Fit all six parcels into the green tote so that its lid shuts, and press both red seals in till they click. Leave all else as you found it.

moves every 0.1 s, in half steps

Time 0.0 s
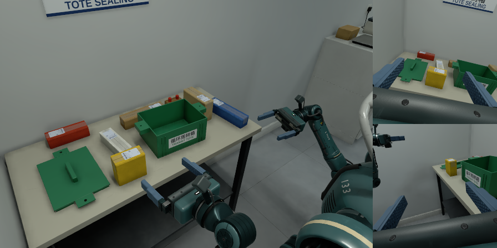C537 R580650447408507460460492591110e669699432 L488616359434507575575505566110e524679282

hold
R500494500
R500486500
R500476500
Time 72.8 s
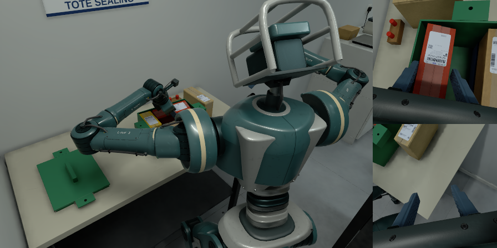C537 R578645525451587509519500598060e666615479 L486663493530579553551534421060e427630404

hold
L501500499
L501494499
L501488499
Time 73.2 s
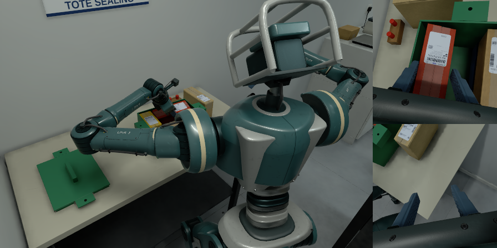C537 R578645525451587509519500598060e666615479 L487662493530579553551534421060e427629404

L501478499
L501468499
L500470500
L500480500
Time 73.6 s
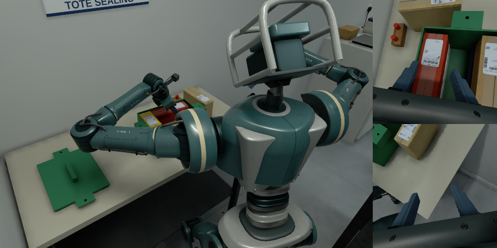C537 R578645525451587509519500598060e666615479 L487656493530579553551533421060e427628405

L500488500
hold
hold
hold
L504498504499494499516
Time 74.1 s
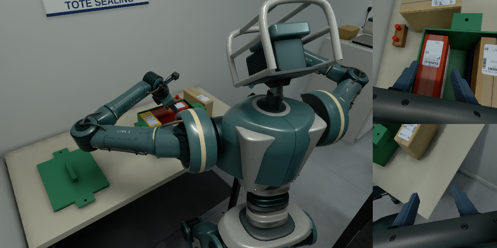C537 R578645525451587509519500598060e666615479 L487655493530579553551533421060e427627405

L512496511497484497500
L521492521496470496500
L531488529495458491500e518494562
L536484532493450490500
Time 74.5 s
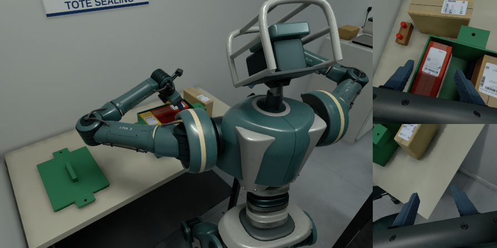C537 R578645525451587509519500598060e665616479 L491654497522580556568528432076e429627414

L539482535493446490500
L539482535493446490500
L539484535493446490500
L538484533493444490500
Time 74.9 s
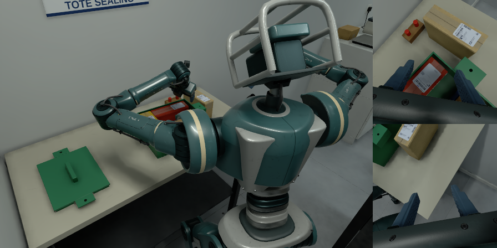C537 R578645525451587509519500598060e665616479 L500650504506582557591519464076e438625433

L539484532493446490500
L539484532495446488500
L539484532495446488500
L539484532493446490500e570474561
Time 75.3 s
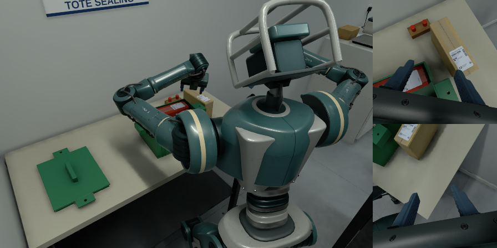C537 R578645525451587509519500598060e665616479 L509647512491585552600509503076e452622449

Re500496500 L541484531493446490500e571452552
L539486529493446490500e566440541
L538486528495446488500e568440534
L535486525496452490500e562444525
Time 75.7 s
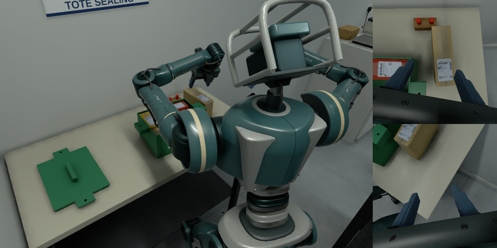C537 R578645525451587509519500598060e666615479 L518644518479589540590503543076e468611458

L530488522496462493500e554450516
L520492514497474494500e539470511
L512494508499484496500
L505498503
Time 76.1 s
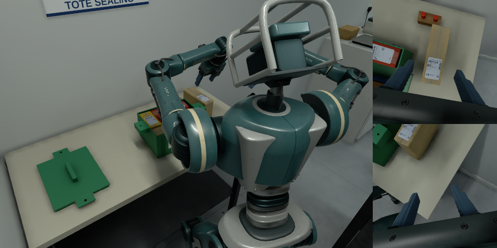C537 R578645525451587509519500598060e666615479 L523642522475591532579500562076e477604461

L501500501500498500500
hold
hold
L498510504
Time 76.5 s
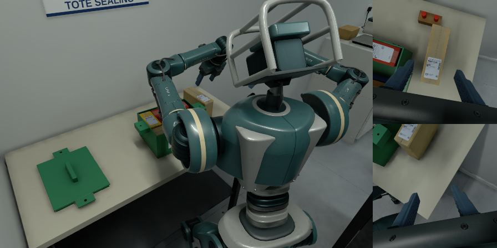C537 R578645525451587509519500598060e666615479 L523642522475591532578500562076e478604461

L494522508
L491542514
L488558519
L486566523
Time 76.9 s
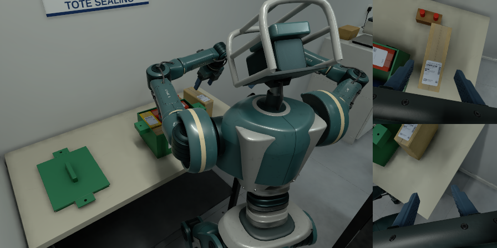C537 R578645525451587509519500598060e666615479 L521650525474591531578500562076e477608462

L485562522501502499497
L488554519
L489544515500500500497
L494528511
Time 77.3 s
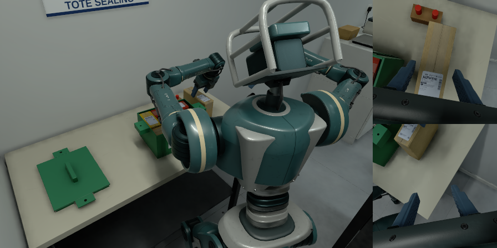C537 R578645525451587509519500598060e666615479 L518663529475591532578500562070e476614462

L497516505500500500497
L499506501
hold
L500500500500500500497
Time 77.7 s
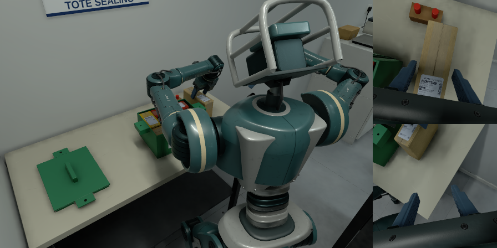C537 R578645525451587509519500598060e666615479 L518665530475591532578500562067e476616463

hold
L500500500500500500497
hold
L500500500500500500497
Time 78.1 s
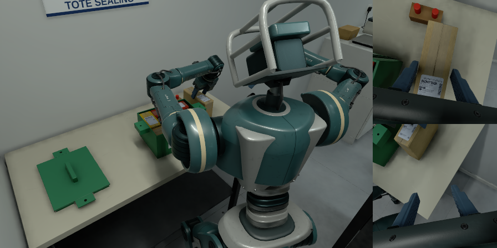C537 R578645525451587509519500598060e666615479 L518665530475591532578500562061e476616463

hold
L500500500500500500497
hold
L500500500500500500497
hold
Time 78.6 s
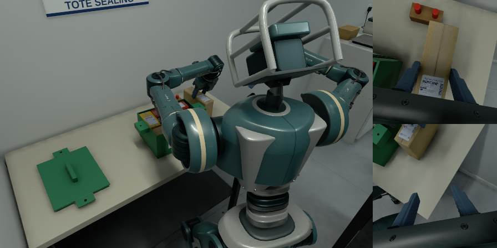C537 R578645525451587509519500598060e666615479 L518665530475591532578500562054e476616463

L501500501500500500497
hold
L500500500500500500497
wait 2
L500488500
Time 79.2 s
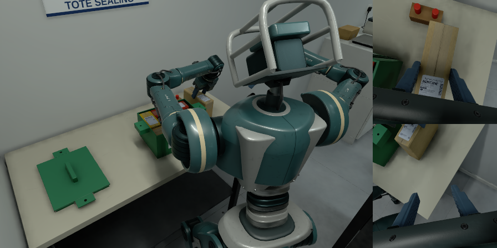C537 R578645525451587509519500598060e666615479 L518665530475591532578500562054e476616463

L500472500
L500444500
L501422499
L501410499
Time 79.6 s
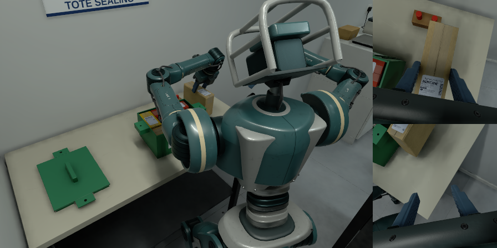C537 R578645525451587509519500598060e666615479 L518654530475591532578500562054e477610462

L500408500500502500500
L500410500500512500500
L501410501500524500500
L500414497500538500500
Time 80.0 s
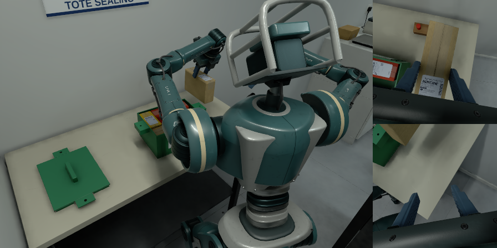C537 R578645525451587509519500598060e666615479 L518635530478592534584500554054e478601461

L498424491500550500500
L491442481500556500500
L485458468500558500500
L477476453500558500500
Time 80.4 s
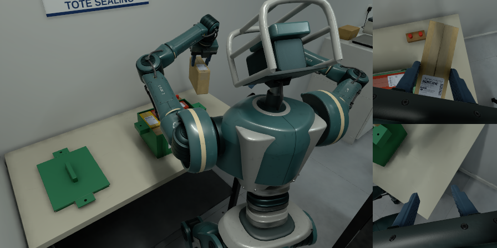C537 R578645525451587509519500598060e666615479 L516621526494591540599500516054e469597456

L471494443499558499500
L465510434499558499500
L460518426499560499500
L459522421499560499500
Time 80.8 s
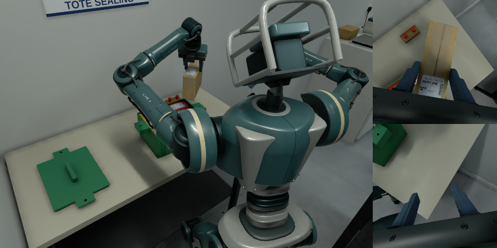C537 R578645525451587509519500598060e666615479 L508622511513591539596499471054e451603445

L459522421500558500500
L459522421499558501500
L459520424497558500500
L461520430499554499500
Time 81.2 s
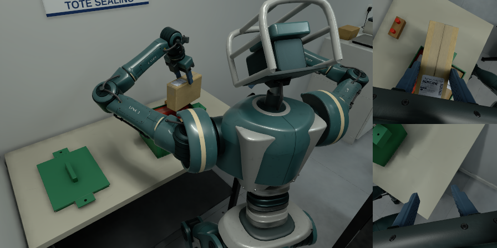C537 R578645525451587509519500598060e666615479 L499627494528591530574500433054e438612431

L468516440499544499500
L477512456499532499500
L487506474500520500500
L495502488499508501500
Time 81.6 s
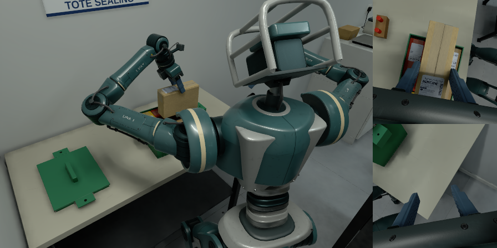C537 R578645525451587509519500598060e666615479 L494630484535591523554500416054e432616422

hold
L500498500
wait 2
L499500501
L497504500
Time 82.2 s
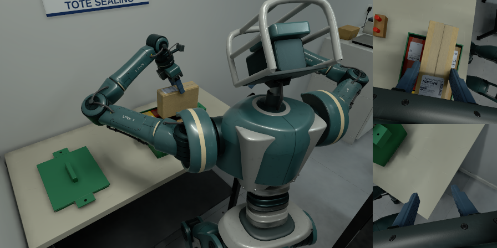C537 R578645525451587509519500598060e666615479 L494630484535591522554499416054e432616422

L499514499
L500526500
L500542500
L499556499
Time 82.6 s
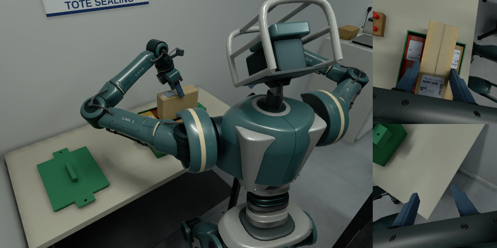C537 R578645525451587509519500598060e666615479 L493636484535591522554500416054e432619421

L500562497
L500558500501500499500
L500542500
L500526500
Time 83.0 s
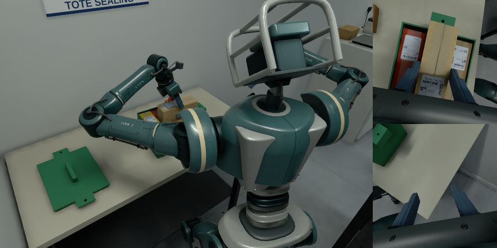C537 R578645525451587509519500598060e666615479 L493649484535591522554500416054e430624417

hold
L501500499
hold
hold
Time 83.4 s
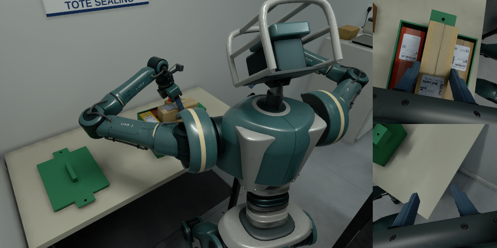C537 R578645525451587509519500598060e666615479 L494650484535591522554500416054e430625417

L500506500
L500518500
L499534499
L499544499
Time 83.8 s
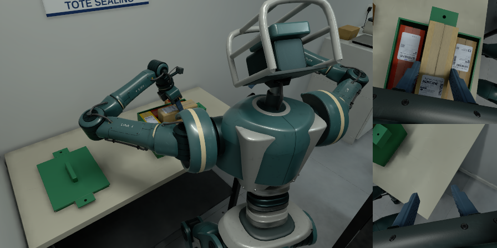C537 R578645525451587509519500598060e666615479 L493655484535591522554500416054e430626416

L501536499499500501500
L501524499499500501506
L501510499
L499504499
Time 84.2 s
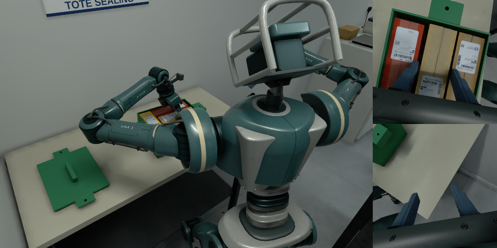C537 R579645525451587509519500598060e666615479 L494660484534591522554500416060e430628415

hold
hold
hold
L493492495500498500500
L485482489500492500500
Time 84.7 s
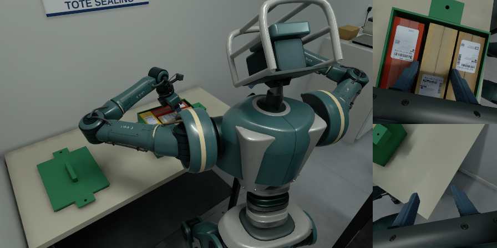C537 R578645525451587509519500598060e666615479 L493660483534591522555500416060e430628415

L466468474501482499500
L448462460501472499497
L431464447501464499500
L423470440501460499497
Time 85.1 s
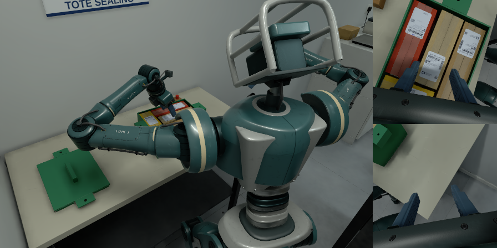C537 R578645525451587509519500598060e666615479 L482653475530591530570500429057e426624400

L420480437501458499500
L417490434499456499496
L414500434499456499500
L414508434501456499500
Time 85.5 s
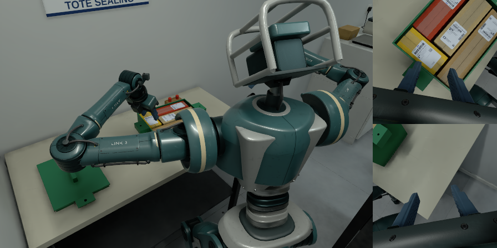C537 R578645525451587509519500598060e666615479 L464650461519590538590500455050e427618372

L414514434503456500500e542474385
L413520433500456500500e548480395
L413524433500458500500e554480404
L413524433500458500500e554484417
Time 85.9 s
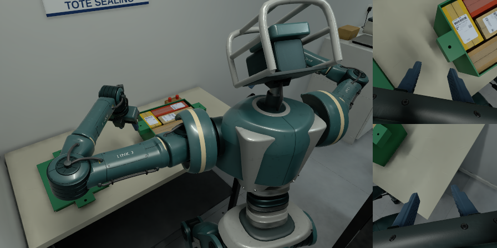C537 R578645525451587509519500598060e666615479 L445654446506590543599500487050e438612348

L414522434501458501500
L415524431501456501500
L415524431500456500500
L413522430501456499500e543490461
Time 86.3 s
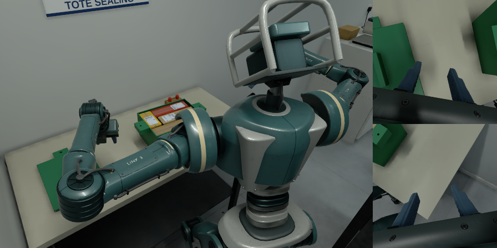C537 R578645525451587509519500598060e666615479 L426659431491589544598500520050e449609335

L413524430501458501500e537498467
L415524431501458501500e530496476
L423520438500460500500e519494486
L435518445500466500500e513498491
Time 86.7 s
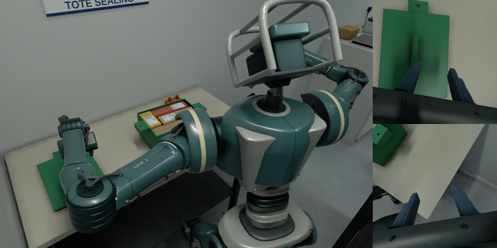C537 R578645525451587509519500598060e666615479 L408664416478589540587499550050e456608329

L455512462501478501500
L473508476500486500500
L488502489
L497500500499498501500
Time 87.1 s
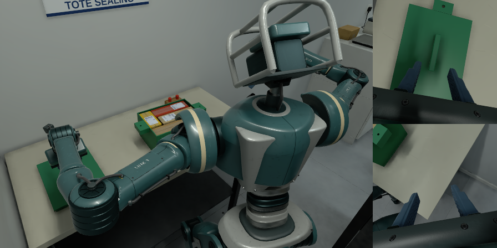C537 R578645525451587509519500598060e666615479 L401665410473589538580499560050e457608328

hold
hold
L496508504
L492518509
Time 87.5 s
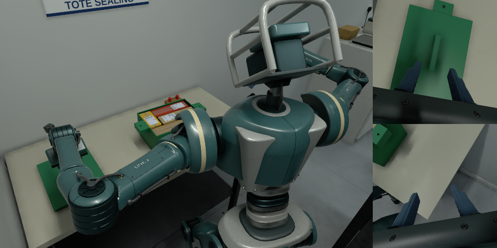C537 R579645525451587509519500598060e666615479 L401666411472589537580500560050e456608329

L485534519
L480548526500498500500
L479554527
L480550523500500500494
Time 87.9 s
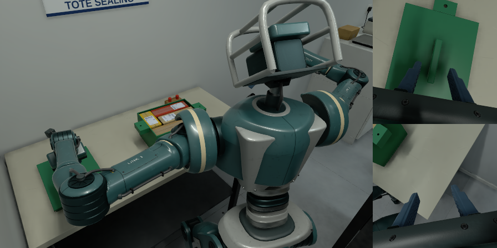C537 R578645525451587509519500598060e666615479 L397676416472589537580500561050e450609334

L485544519e473518524
L488536516501500501494
L492524512
L495516507500500500494
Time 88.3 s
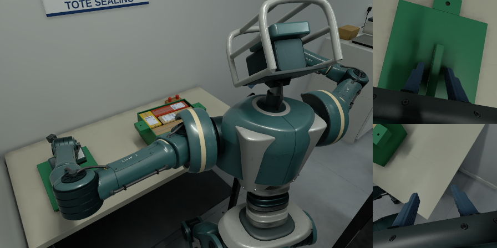C537 R578645525451587509519500598060e666615479 L394684419472588538580499560039e445612338

hold
L500502500500500500494
hold
L500498500500500500494
